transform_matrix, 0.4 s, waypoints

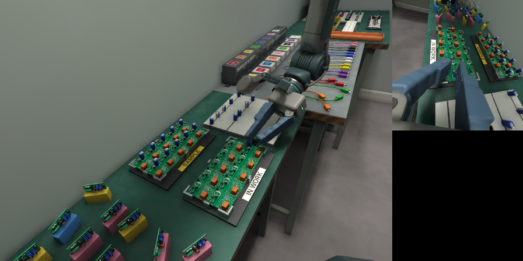R 502 94 56, 18 83 -53, 98 -20 1, 15. Base. Camera 285 518 424, 57 -57 -59, -75 -65 -9
matrix: 0.099 0.979 0.176 0.502 0.517 -0.202 0.832 0.094 0.850 0.009 -0.527 0.056; gripper: 0.015
base: 0.000 0.000 0.000

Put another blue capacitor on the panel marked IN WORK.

matrix: 0.095 0.981 0.169 0.509 0.518 -0.194 0.833 0.089 0.850 0.008 -0.527 0.066; gripper: 0.018
